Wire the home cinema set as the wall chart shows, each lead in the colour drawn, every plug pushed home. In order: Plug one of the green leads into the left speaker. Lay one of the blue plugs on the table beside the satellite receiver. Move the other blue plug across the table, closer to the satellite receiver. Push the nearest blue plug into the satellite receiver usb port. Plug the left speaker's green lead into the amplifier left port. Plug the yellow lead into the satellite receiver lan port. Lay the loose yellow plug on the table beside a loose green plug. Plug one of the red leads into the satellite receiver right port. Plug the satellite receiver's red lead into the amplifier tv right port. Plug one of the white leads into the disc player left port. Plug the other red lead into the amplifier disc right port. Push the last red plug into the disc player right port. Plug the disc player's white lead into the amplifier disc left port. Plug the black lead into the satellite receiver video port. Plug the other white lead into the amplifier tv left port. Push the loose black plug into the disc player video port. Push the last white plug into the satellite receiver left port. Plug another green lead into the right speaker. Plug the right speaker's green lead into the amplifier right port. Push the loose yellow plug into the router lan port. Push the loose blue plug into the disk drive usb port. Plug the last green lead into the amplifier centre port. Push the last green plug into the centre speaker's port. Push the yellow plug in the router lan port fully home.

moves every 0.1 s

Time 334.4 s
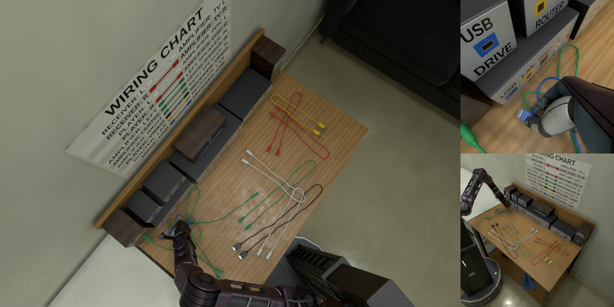C575 R441798245444578474528547584000t514532604i513551605m506538553r492536547l481535543e481695209

R501500496499482500500r500500501
R501499496499482500500
R501500497499482500500
R501500497499482500500e505501517
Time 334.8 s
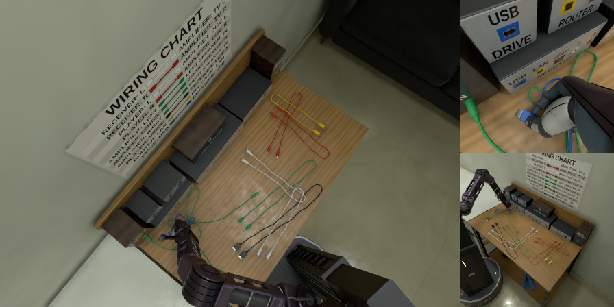C575 R441798244453578459505549587000t514532604i513551605m506537553r492536548l481535543e483695215

R500500497498482500500
R500501496498482500500
R500501497499482500500
R499500497499482500500e506504517
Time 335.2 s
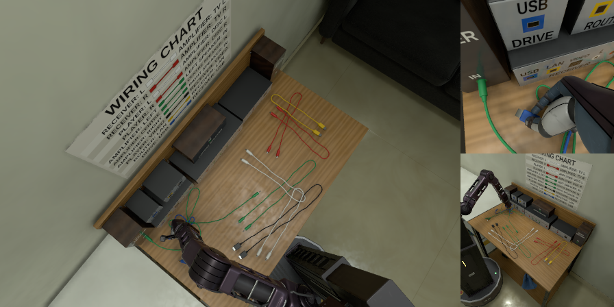C575 R441798242466577446481550584000t514532604i513551605m506537553r492536548l481535543e487695225

R499500496499482500500
R500502495499482499500
R499502495499483499500
R500502496499483499500
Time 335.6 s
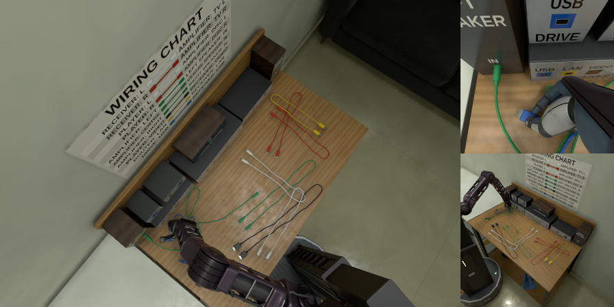C575 R441799240483577438460552575000t514532604i513550605m506537553r492536548l481535543e486697225

R500502496499482499500
R499502496499482499500
R499503496499482499500
R499504496499482500500
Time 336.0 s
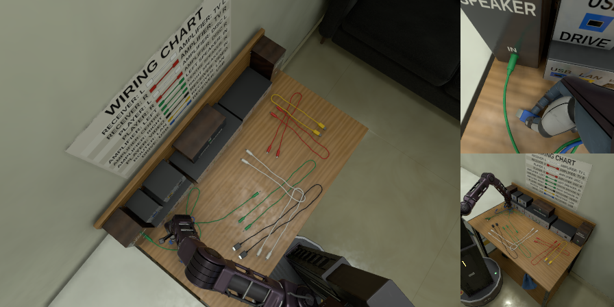C575 R441801238502576435442554561000t514532604i513550605m506537553r492536548l481535543e484701225

R499506497500483500500
R500509499500489499500
R501510499500495500500
R501506499
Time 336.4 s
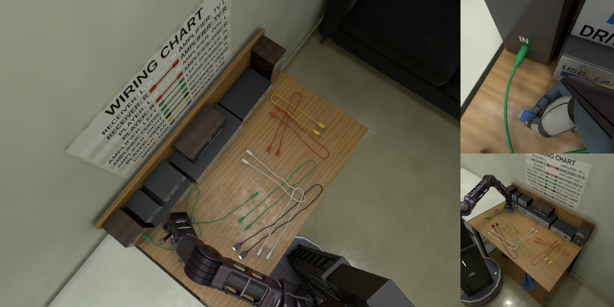C575 R441805238511576436434554552000t514532604i513550605m506537553r492536548l481535543e482706226

R501501499500500500500
hold
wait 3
R500499499t500508497
hold
